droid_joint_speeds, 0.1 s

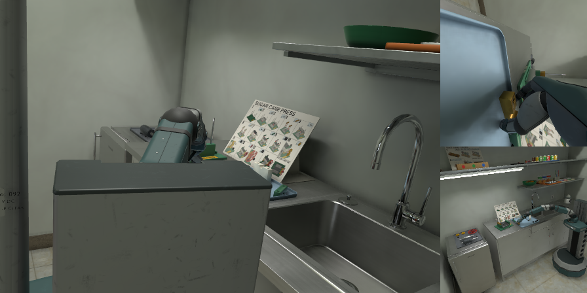R joints 26 61 50 16 -55, 795 -379 928, 17 -63 -76, 97 26 0, 25, tips 15 19 125, 15 76 126, 6 43 74. Torso joints 571. Base. Camera -486 103 1371, 89 -38 -25, -36 -92 12

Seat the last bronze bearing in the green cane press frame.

[0.00, 0.00, 0.00, 0.00, 0.00, 0.75, 0.000, 0.000, 0.000, -0.004, -0.020, 0.004, 0.000, 0.000, 0.000, 0.000, 0.000, 0.000, 0.00]
